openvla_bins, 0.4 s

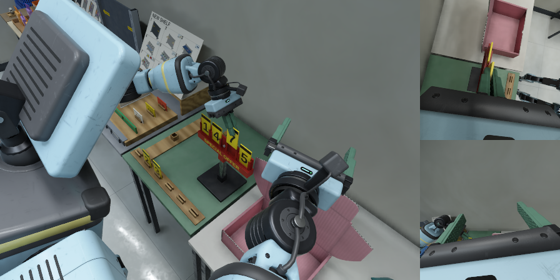R 191 0 503, 48 -58 65, 86 45 -24, 110. L 76 -29 914, 33 87 35, -75 47 -46, 3. Base. Camera 974, 1 -69 -73

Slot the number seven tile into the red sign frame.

128 128 128 128 128 128 255 130 130 134 129 129 127 0 128 128 128
